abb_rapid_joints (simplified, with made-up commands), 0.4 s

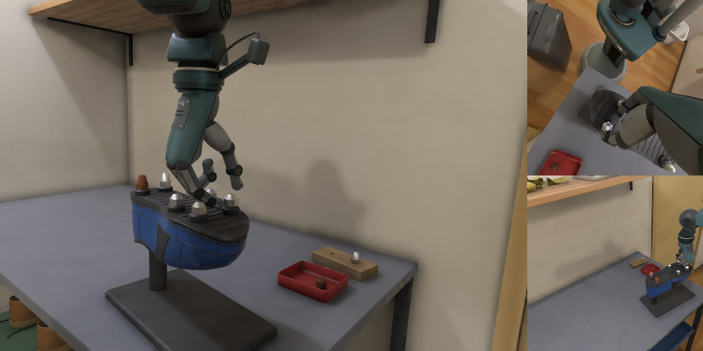R joints -40 6 95 78 -147, 422 268 216, 60 8 -80, -79 -10 -61, 11, tips 15 28 125, 15 65 125, 7 43 74. Torso joints 468. Base. Camera 209 -186 328, 51 84 -17, 86 -51 4
MoveAbsJ [-40.4,6.0,95.5,78.1,-147.0], v10, fine, tool0;
g_MoveTo 11.2;
Set_thumb [15.2,28.0,124.6];
Set_index [15.0,65.2,125.1];
Set_middle [6.6,43.2,73.9];
Set_torso [467.7];
Set_base [0.0,0.0,0.0];

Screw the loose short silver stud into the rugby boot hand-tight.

MoveAbsJ [-40.3,6.4,95.6,78.3,-147.2], v10, fine, tool0;
g_MoveTo 2.6;
Set_thumb [15.2,34.0,124.6];
Set_index [16.1,60.1,125.8];
Set_middle [5.7,43.4,73.7];
